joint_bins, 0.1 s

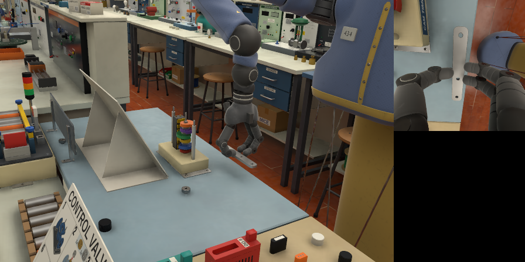R joints 107 25 -124 130 -60 -5 8, 537 -85 56, 0 0 -100, -100 -1 0, 18, tips 0 -23 159, 15 18 160, -15 18 160. Torso joints 698. Base. Camera 1207 801 567, -47 -80 -37, -87 49 3

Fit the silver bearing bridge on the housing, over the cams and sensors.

137 134 129 131 126 136 124 6 128 128 128 128 128 128 128 128 128 127 128 128 128
